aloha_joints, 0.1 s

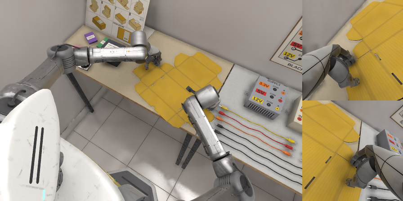R joints 36 31 -47 100 24 -90 70, 643 -160 823, -20 6 -98, 95 -25 -20, 50, tips 13 18 134, 25 84 136, 6 84 135, -11 84 131. L joints 52 40 -62 82 50 -62 39, 732 203 823, -20 5 -98, -95 25 21, 50, tips 13 -18 134, 25 -84 136, 6 -84 135, -11 -84 131. Torso joints 756. Base. Camera 122 -209 1751, 40 28 -88, 55 -84 -2
[0.913, 0.705, -1.075, 1.436, 0.871, -1.077, 0.678, 0.48, 0.013, -0.018, 0.134, 0.025, -0.084, 0.136, 0.006, -0.084, 0.135, -0.011, -0.084, 0.131, 0.636, 0.538, -0.827, 1.745, 0.420, -1.572, 1.222, 0.48, 0.013, 0.018, 0.134, 0.025, 0.084, 0.136, 0.006, 0.084, 0.135, -0.011, 0.084, 0.131, 0.756, 0.000, 0.000, 0.000]

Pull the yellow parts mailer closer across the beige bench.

[0.877, 0.751, -1.071, 1.527, 0.846, -1.101, 0.738, 0.48, 0.013, -0.018, 0.134, 0.025, -0.084, 0.136, 0.006, -0.084, 0.136, -0.011, -0.084, 0.131, 0.622, 0.538, -0.838, 1.788, 0.413, -1.598, 1.224, 0.48, 0.013, 0.018, 0.134, 0.026, 0.084, 0.136, 0.006, 0.084, 0.136, -0.011, 0.084, 0.131, 0.755, 0.000, 0.000, 0.000]
